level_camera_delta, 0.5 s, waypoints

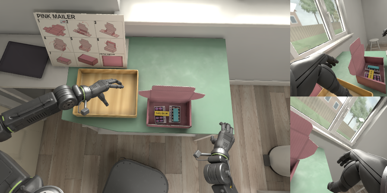R 297 854 100, 9 89 45, 52 -43 74, 55, tips 13 6 104, 17 73 105, 4 74 106, -11 74 102, -23 74 92. L -134 812 245, 49 87 -10, -62 27 -74, 81, tips 13 10 103, 18 -89 104, 3 -89 105, -11 -90 102, -24 -88 86. Base. Camera 1829, 0 96 28, 100 0 0

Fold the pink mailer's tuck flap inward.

R500500500500500500499t500500500i500499500m500500500l499500499 L500500500500500500499t500499500i500500500m500500500r500500500l501500500 B533378631
